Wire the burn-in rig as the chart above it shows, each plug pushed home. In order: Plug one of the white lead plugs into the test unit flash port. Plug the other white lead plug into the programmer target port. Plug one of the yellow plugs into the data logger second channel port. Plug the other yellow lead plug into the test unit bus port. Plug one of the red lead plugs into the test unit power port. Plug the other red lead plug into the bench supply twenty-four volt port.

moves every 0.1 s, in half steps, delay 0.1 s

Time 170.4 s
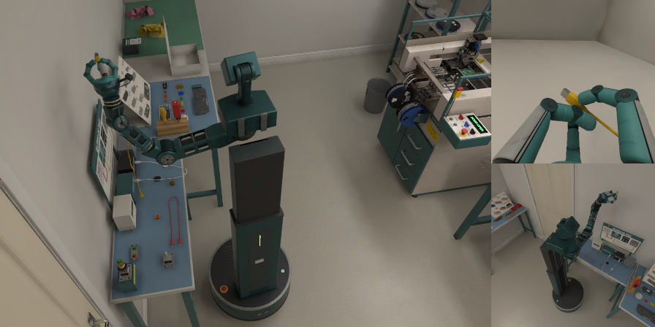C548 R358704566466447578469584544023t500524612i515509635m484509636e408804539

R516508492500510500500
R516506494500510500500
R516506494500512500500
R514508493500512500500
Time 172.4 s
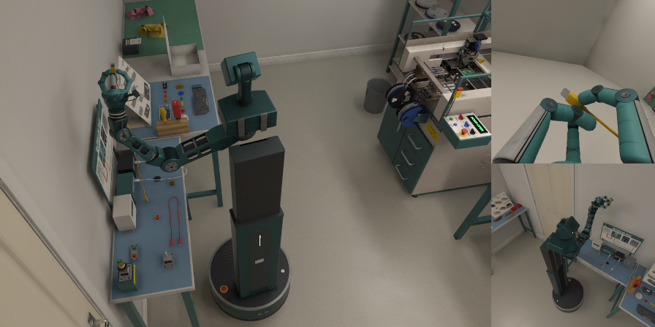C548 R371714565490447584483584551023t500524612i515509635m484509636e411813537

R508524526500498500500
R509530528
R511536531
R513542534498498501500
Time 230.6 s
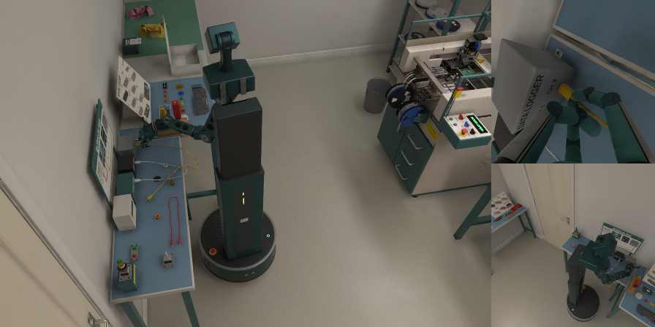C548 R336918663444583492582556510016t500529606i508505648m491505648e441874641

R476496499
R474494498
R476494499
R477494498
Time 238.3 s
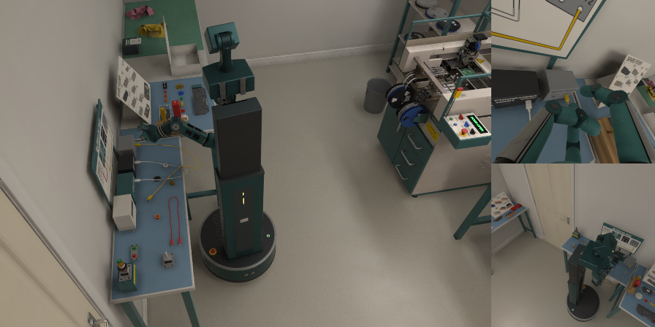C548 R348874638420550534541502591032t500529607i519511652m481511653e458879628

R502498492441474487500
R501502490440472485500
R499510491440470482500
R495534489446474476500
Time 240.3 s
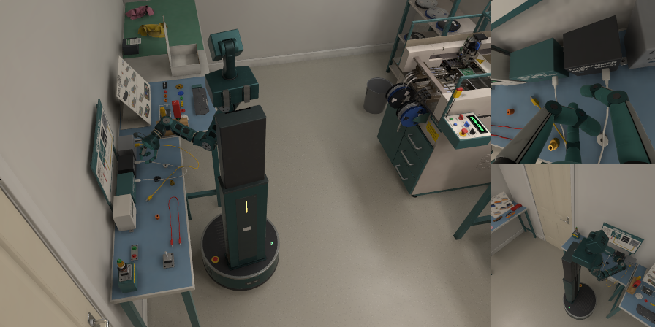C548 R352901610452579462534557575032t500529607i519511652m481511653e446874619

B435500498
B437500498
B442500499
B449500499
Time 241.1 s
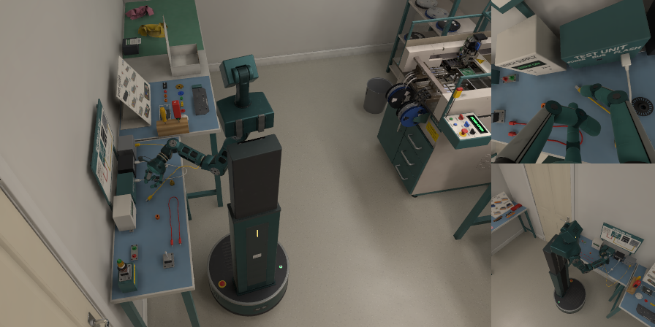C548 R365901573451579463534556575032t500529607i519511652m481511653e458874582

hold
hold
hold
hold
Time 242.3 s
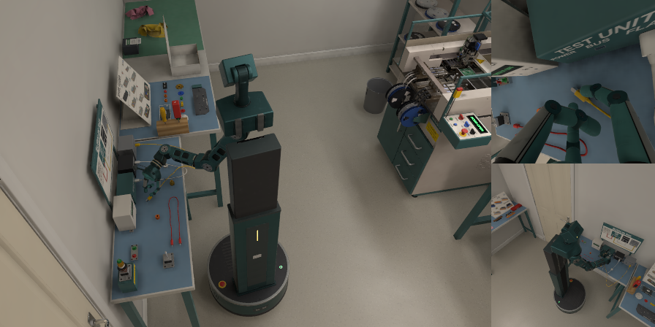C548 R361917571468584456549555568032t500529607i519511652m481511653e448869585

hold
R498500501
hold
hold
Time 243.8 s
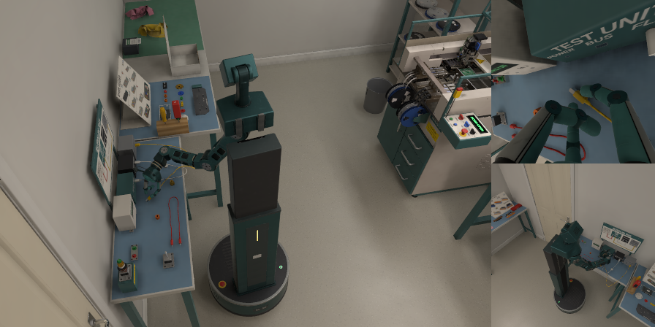C548 R360920570470584454546555570032t500529607i519511652m481511653e446868586

R493514504
R489498509
R488490511
R488488511
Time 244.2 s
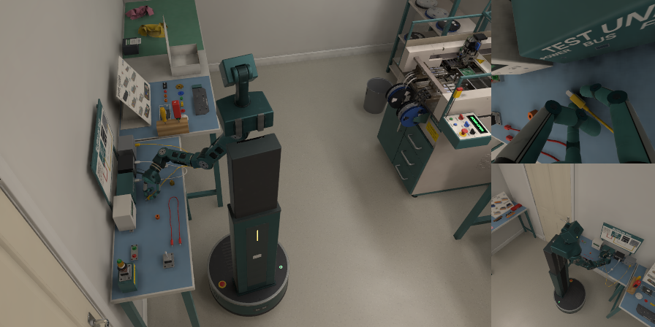C548 R359922571470584454545555570032t500529607i519511652m481511653e443866587

R492480513
R496472515
R499478510
hold
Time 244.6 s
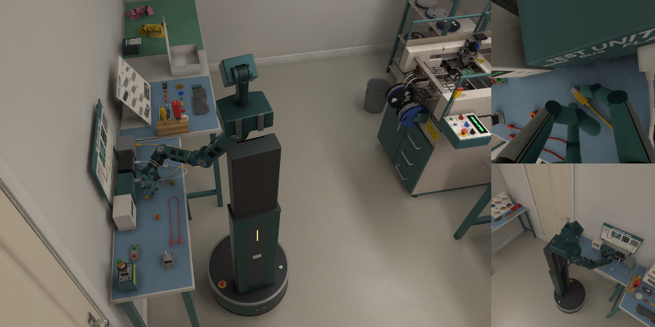C548 R357918574470584454545555570032t500529607i519511652m481511653e442865588

hold
hold
hold
hold
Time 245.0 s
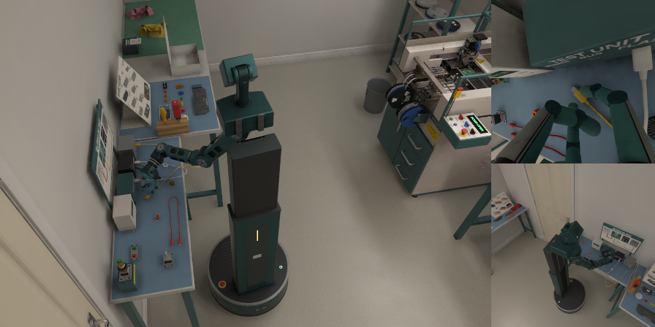C548 R357917574470584454545555570032t500529607i519511652m481511653e442865588

R504516492498508501500t500490510i500500491m500500491
R507530488495514503500t500464525i502501485m498501485
R505526489495512503500t500453528i502501486m498501485
Rt500463519
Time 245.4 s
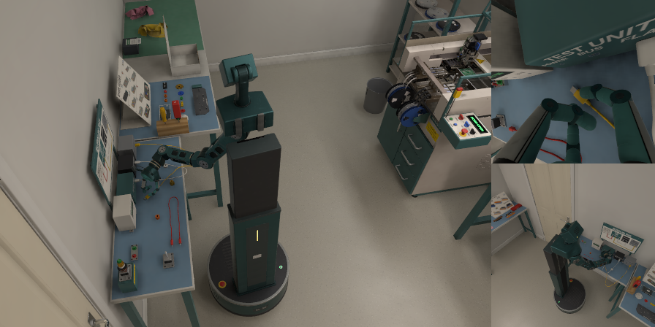C548 R358921572467582454549557566017t500509624i518511641m482510642e445867587

Rt500476508m498501497
Rt500489503
hold
Rt500499499
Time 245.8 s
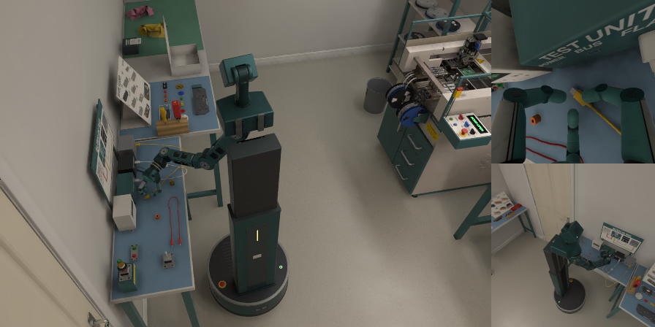C548 R358922572466582454549557566030t500477638i520512637m480512636e445867587

hold
hold
hold
R503510501500498500500
R503520501
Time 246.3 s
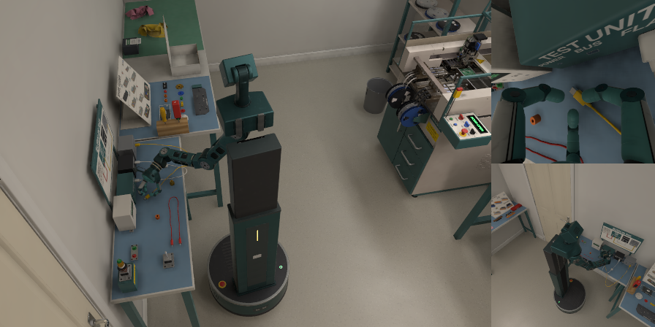C548 R358922572466582454549557566030t500477636i520512637m480512636e445867587

R503524501
R500522500
R500518500
R500512500
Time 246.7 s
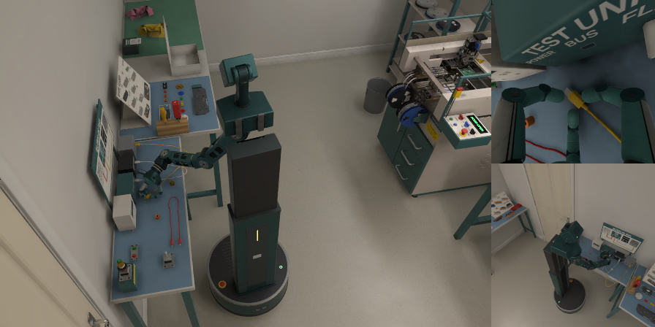C548 R358927572466582454549557566030t500477636i520512637m480512636e443866588

R500506500
hold
hold
Rt500505500i496498500m504498500
hold
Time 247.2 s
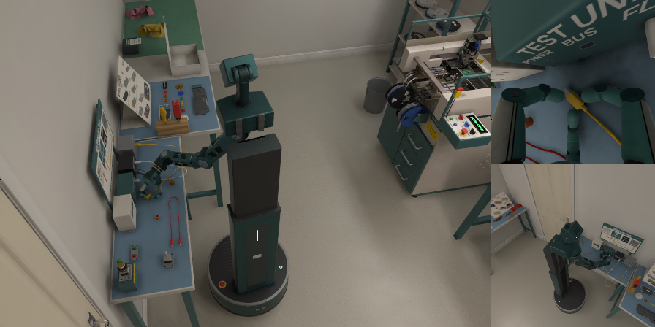C548 R358927572466582454549557566030t500477636i520512636m480512636e443866588

Ri496498500
Rt500504500i496498500m504498500
Ri496498500m504498500
Rt500503500i496498500
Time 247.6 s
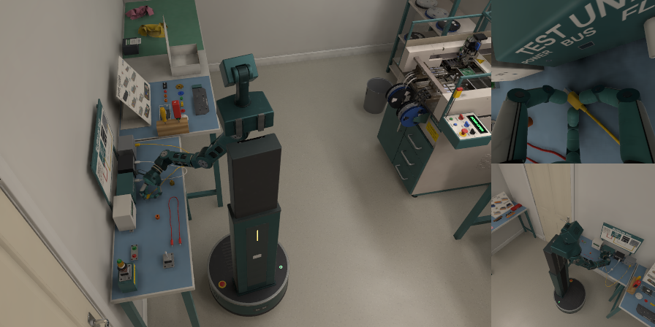C548 R358927572466582454549557566019t500483636i516509636m484509636e443866588

Rt500504500i501500500m499500500
Rt500504500
Rt500504500
Rt500504500
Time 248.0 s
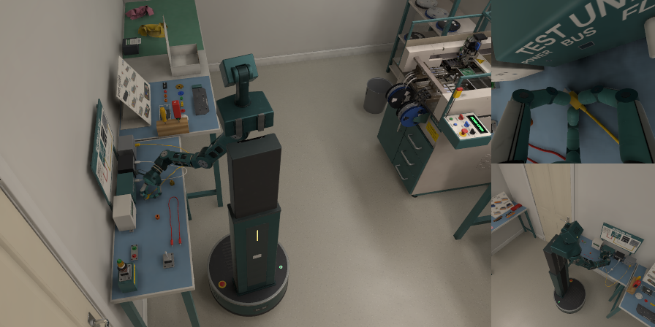C548 R358927572466582454549557566015t500489636i515509636m484509636e443866588

Rt500504500
Rt500504500
Rt500502498i495497498m504498498
hold
Ri496498498
Rt500502499i495497497m505497498
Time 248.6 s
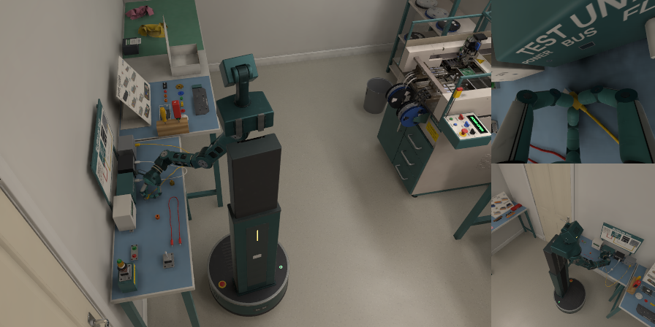C548 R358927572466582454549557566012t500492635i515509636m485509636e443866588

Rt500502499i494497496m506497497
Rt500502499i493496496m507496496
Rt500502499
Rt500502499i492495495m508495495
Rt500502499i491495494
Rm509495494
Rt500501499i490494493m510494493
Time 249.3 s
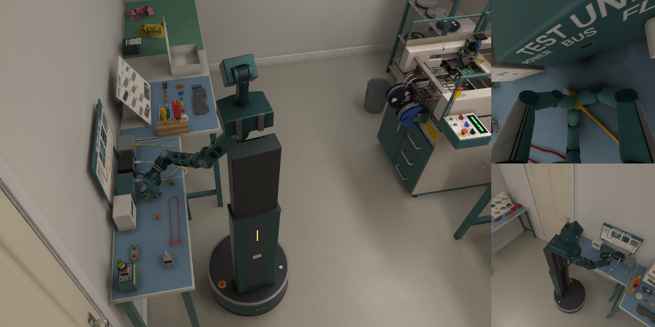C548 R358927572466582454549557566009t500497632i515509636m485509636e443866588

Rt500501499i489494492
Ri488493491m512494492
Rt500502499
Rt500502499i487493491m512493491
Rt500502499m513492491
Rt500502499i486492490m514492490
Ri485492489
Ri485491488m515491489
Rt500501499i484491487m516491488
Rt500502499i483491487m517491487
Ri483490486
Rt500502499
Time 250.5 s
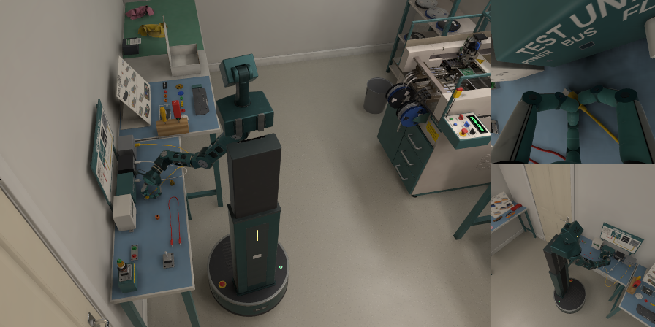C548 R358927572466582454549557566007t500500630i515509636m485509636e443866588

Rt500502499i482490485m518490486
Ri481489485m519489485
Rt500501499i481489484m519489484
Rt500501499i480489483m520489483
Rt500501499i479488482m520488483
Rt500502499
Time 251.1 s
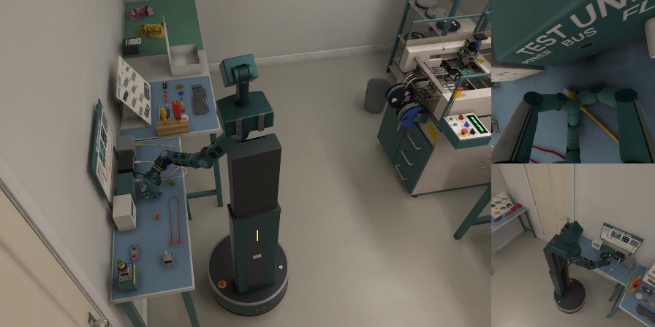C548 R358927572466582454549557566009t500503627i515509637m485509636e443866588

Rt500502499i479488481m521488482
Rt500502499i478487481m522487481
Rt500501499i478487480
Rt500501499i477487479m523487480
Rt500501499i477487478m523487479
Ri476486478m524486478
Rt500501499i476486477
Rt500501499i475486476m525486477
Rt500501499m525486476
Rt500501499i474485475m525485475
Rt500501499i474485474m526485475
Rt500501499i473485473m526485474
Rt500501499m527485473
Rt500501499i473484472
Rt500501499i472484471m528484472
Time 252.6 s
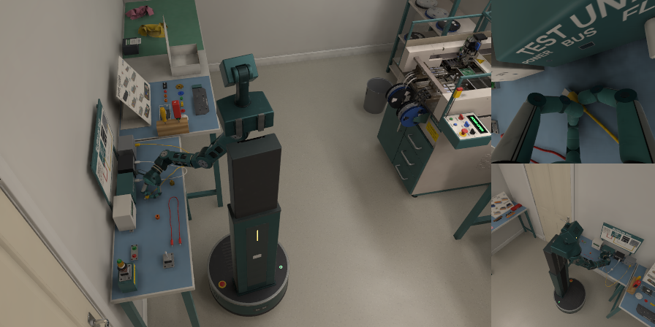C548 R358927572466582454549557566012t500507624i515509636m485509636e443866588

Rt500518488
Rt500519487
Rt500518486
Rt500509491
hold
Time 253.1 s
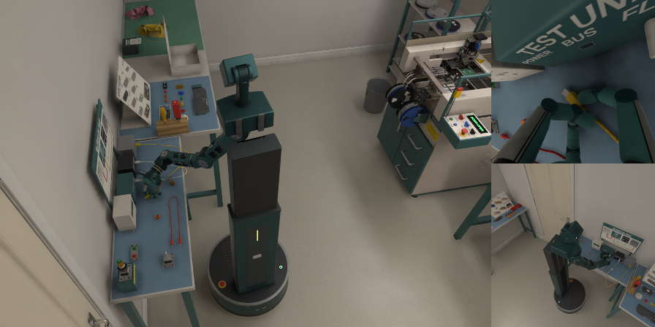C548 R358927572466582454549557566025t500527610i515509637m485509636e443866588

hold
hold
hold
hold
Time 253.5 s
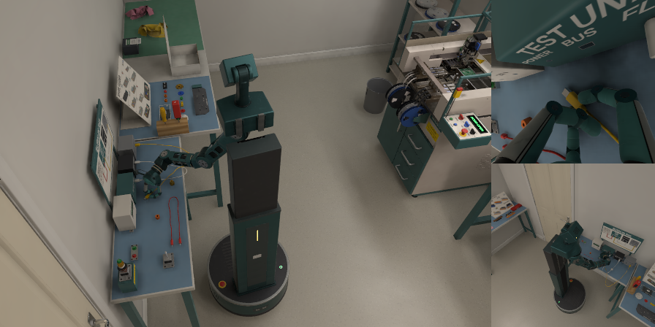C548 R358927572466582454549557566027t500530607i515509637m485509636e443866588

hold
R498484501
R493464504498504501500
R484454516499522503500
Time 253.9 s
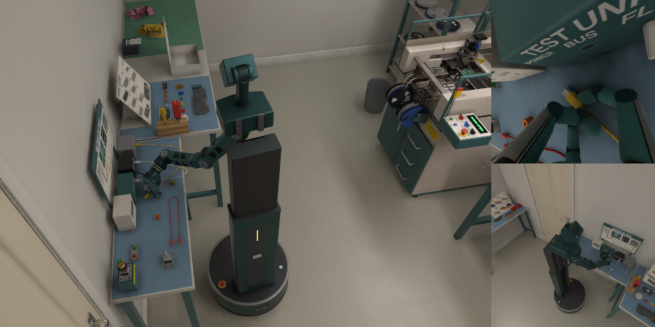C548 R357924573466582454549557566027t500530607i515509636m485509636e444867587

R481458525499542503500
R480472528498558501500
R481486525499566498500
R481498522501564497500
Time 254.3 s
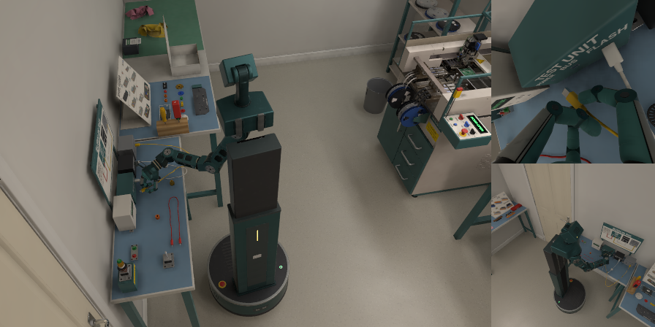C548 R353918579452582470570557543027t500530607i515509636m485509636e455873582

R482504519502558499500
R486506514501546502500
R488504508501532502500
R495502503501516502500
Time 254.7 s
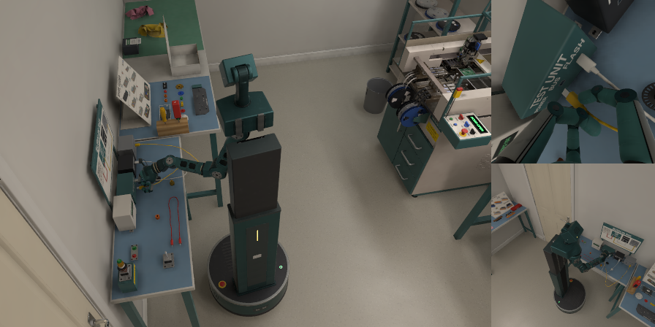C548 R349919582445582488580557518027t500530607i515509636m485509636e459875577

hold
R500502500500502500500
hold
hold
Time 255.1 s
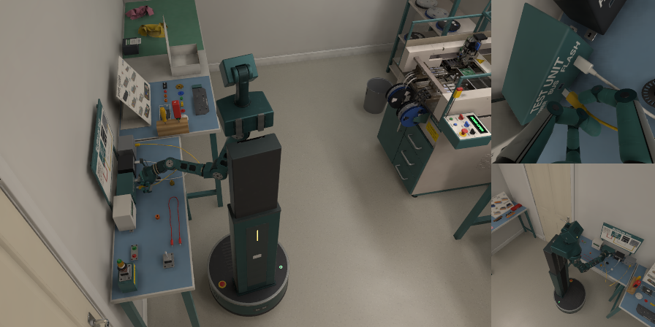C548 R349919582444582489581557515027t500530607i515509636m485509636e460875576

hold
R493498500
R487498499
R484498498
R489500498
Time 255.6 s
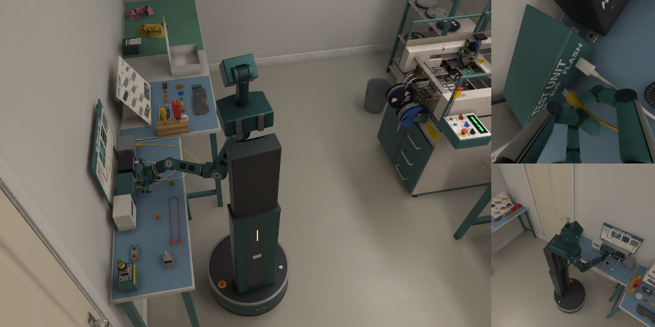C548 R347919582444582489581557515027t500530607i515509636m485509636e458875577

R494500499
hold
hold
R494500499
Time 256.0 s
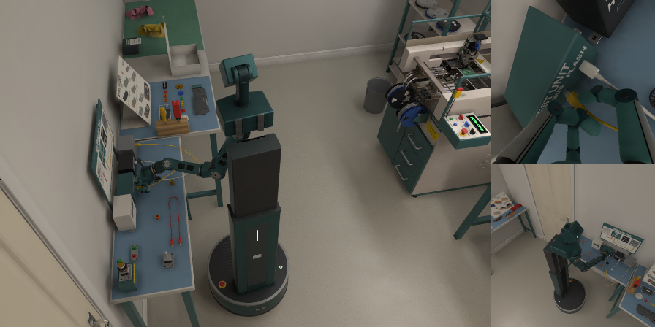C548 R346919582444582489581557515027t500530607i515509637m485509636e457874577

R492500498
R492498498
hold
hold
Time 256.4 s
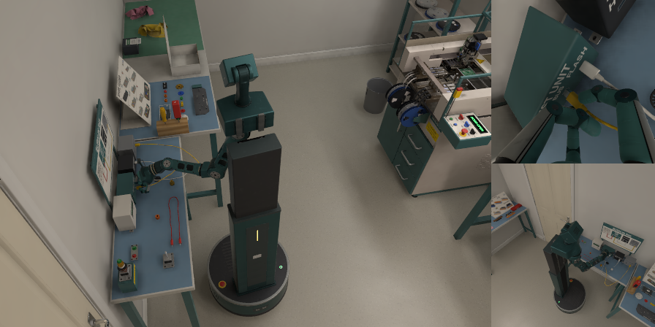C548 R346919582444582489581557515027t500530607i515509637m485509636e456874577

hold
hold
R491498497
R486498497
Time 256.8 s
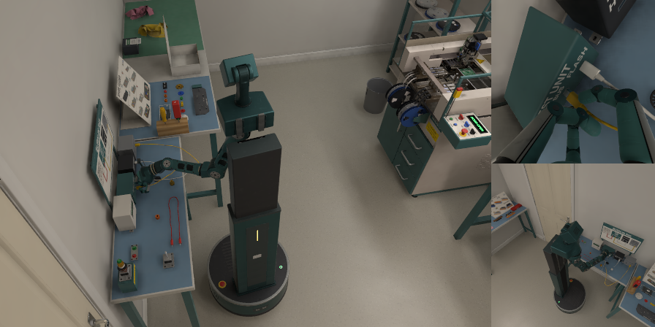C548 R346919582444582489581557515027t500530607i515509637m485509636e456874577

R483498497
R483498497
hold
R486496497
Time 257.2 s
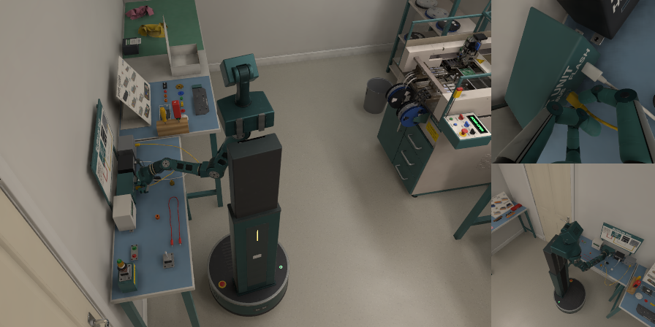C548 R345919582444582489581557515027t500530607i515509637m485509636e455873577

hold
hold
hold
R492498498
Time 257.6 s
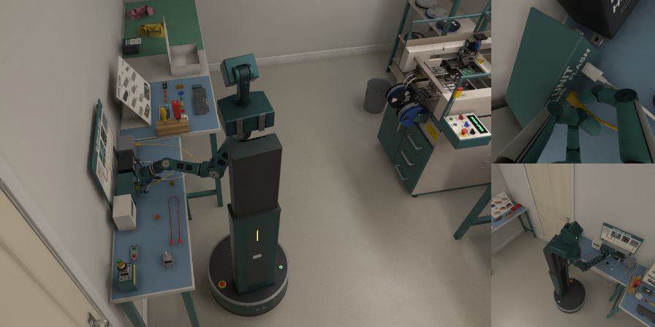C548 R345919582444582489581557515027t500530607i515509637m485509636e455873577

R496498498
R497500499
hold
hold
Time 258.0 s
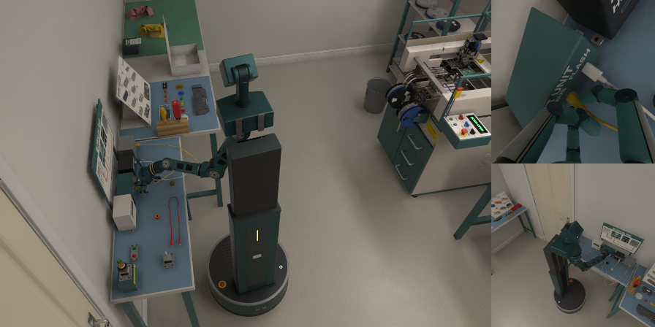C548 R345919582444582489581557515027t500530607i515509637m485509636e455874577

Ri483490485m516491486
Ri516509507m484509508
Ri513508509m488507509
Ri512507508m489506508
Ri499499505m502499505
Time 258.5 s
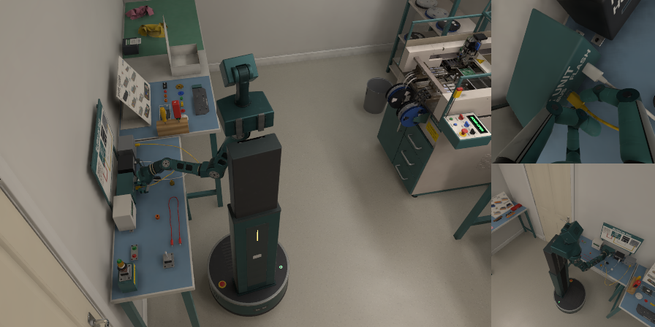C548 R344919582444582489581557515040t500530607i524514643m476514643e455874577

Ri490494503m505497504
R501500502500498500500t500500499i489494503m504497504
Ri491495503m503498504
Ri499500505m502499504
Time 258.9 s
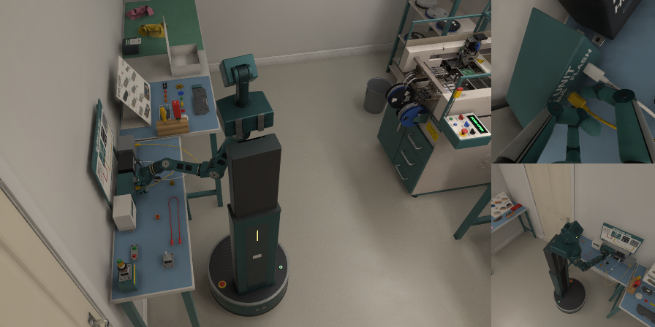C548 R344919582444582489581557516033t500530606i517510647m479512648e455874577

Rt500500501i503501504m502499503
Rt500500501i506503505
Ri503501502
R503500501i501500500
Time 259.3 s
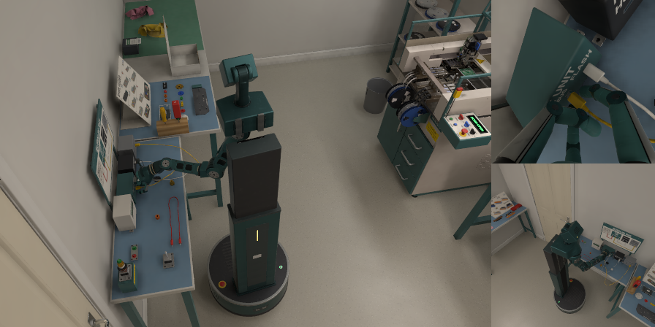C548 R344919582444582489581557516034t500530607i520512653m480511652e455874577

R513498501
R524496503m501500501
R529496504
R525494505
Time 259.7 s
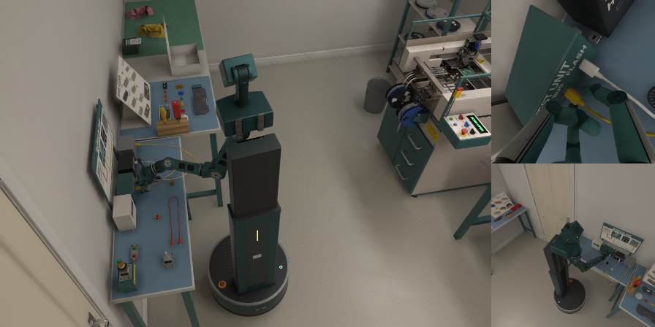C548 R348918582444582489581557516033t500530607i519511652m481511653e459875577

R517498503
hold
R500500500
hold
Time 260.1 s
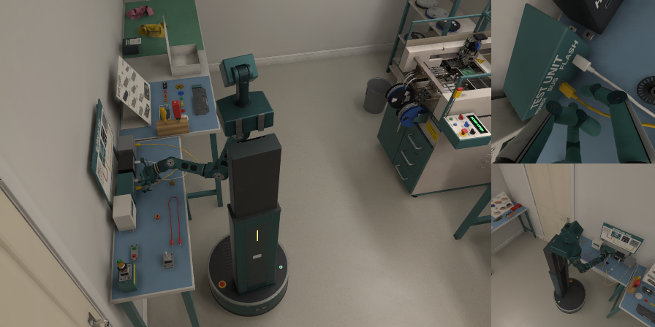C548 R351918583444582489581557516032t500530607i519511652m481511653e461876576

Ri491495500m508495500
Ri479488488m522487487
Ri478487487m522487487
Ri479488485m521488485
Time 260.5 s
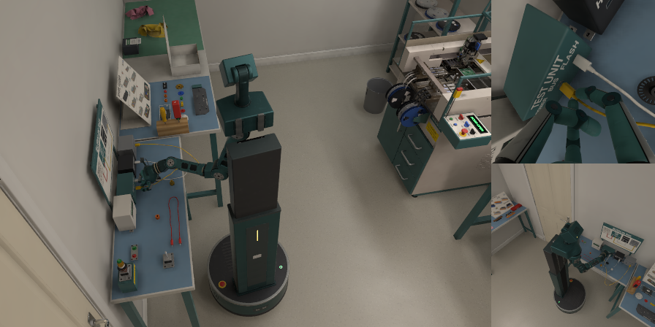C548 R350918583444582489581557516017t500530607i509505649m491505649e461876576

Ri480488484m520488484
hold
hold
Rt500500499
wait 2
R494500499
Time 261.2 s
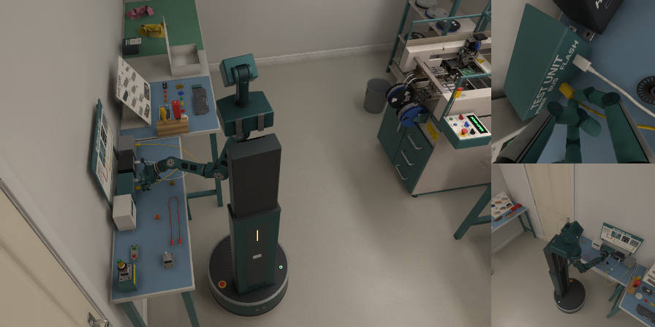C548 R351918583444582489581557516016t500530606i509505648m492505649e461876576

hold
R493498500
hold
hold
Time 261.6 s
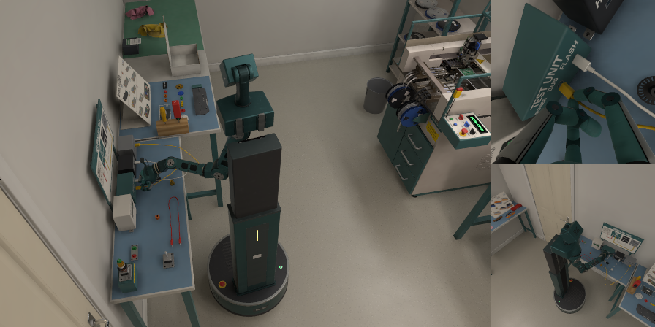C548 R351918583444582489581557516016t500530606i509505648m492505649e461876576

R489500498
R483500497
R481498496
R476496497
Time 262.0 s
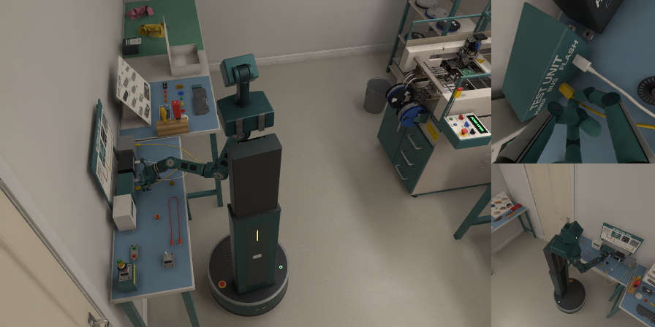C548 R350918583445583489581556516017t500530606i509505648m492505649e460875576

R472496494
R470494494
hold
R471494496
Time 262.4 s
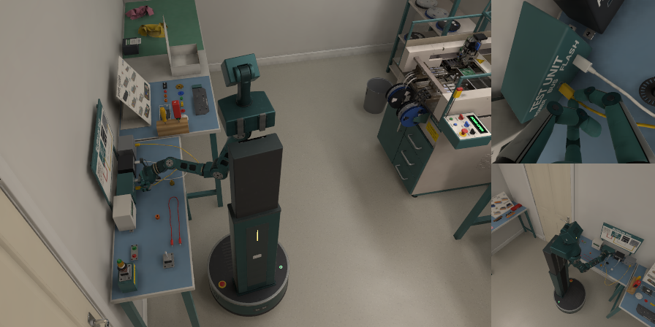C548 R349918582445583489581556516017t500530606i510505648m491505649e458875577

hold
Rt500500501
hold
hold
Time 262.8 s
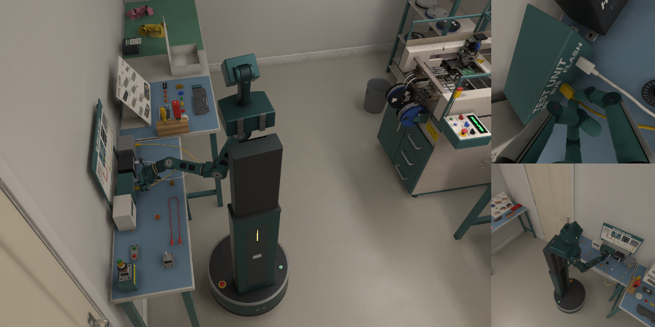C548 R349918582445583489581556516017t500530607i510506648m491505648e458875577

R487500499t500500499
R494500499
R497502499
hold
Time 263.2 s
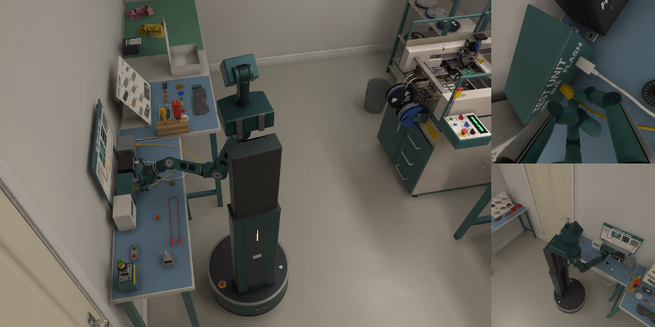C548 R349918582444582489581557516017t500530606i509505648m491505648e459875576

hold
Rt500500501i510506498m489506498
Ri511506498
Ri511506498m489506498
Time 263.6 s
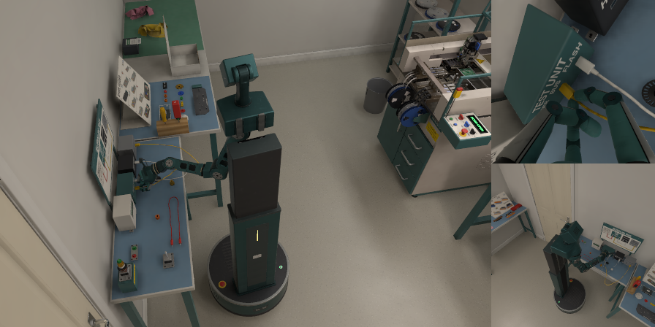C548 R348918582444582489581557516024t500530606i513508646m487507646e459875577

Ri512507501m488507501
Ri504502504m496502504
Rt500500499i499499505m500500505
Ri495497504m504498504
